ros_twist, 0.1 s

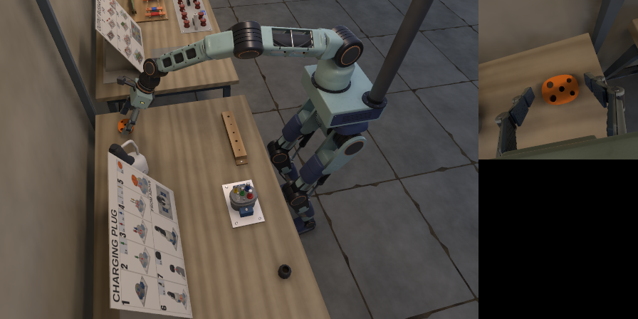R 821 -109 34, 56 1 -83, 1 -100 0, 103. Base. Camera 646 880 999, -18 -58 -79, -97 24 4

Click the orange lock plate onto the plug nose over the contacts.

twist: {linear: {x: 0.002, y: 0.000, z: -0.027}, angular: {x: 0.00, y: 0.00, z: 0.00}}
gripper: {position: 0.103}
cmd_vel: {linear: {x: 0.000, y: 0.000}, angular: {z: 0.00}}
